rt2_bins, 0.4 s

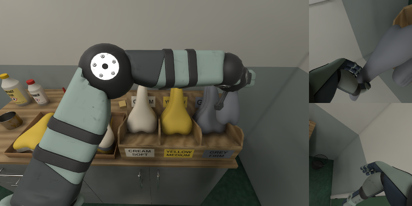R 445 -412 1341, 1 -1 -100, 91 -42 1, 81, tips 13 -10 103, 18 89 104, 3 90 105, -11 90 102. L 647 -62 1270, 81 31 -50, -35 94 1, 24, tips 12 -20 104, 18 -57 105, 3 -56 105, -11 -55 101. Base. Head 23 41. Camera 131 32 1548, 69 29 -66, 39 -92 0

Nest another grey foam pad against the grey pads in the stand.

0 128 128 128 128 128 128 0 128 128 128 128 128 128 128 128 128 128 128 128 142 133 60 130 124 128 225 128 128 128 128 128 128 128 128 128 128 128 128 128 128 128 128 128
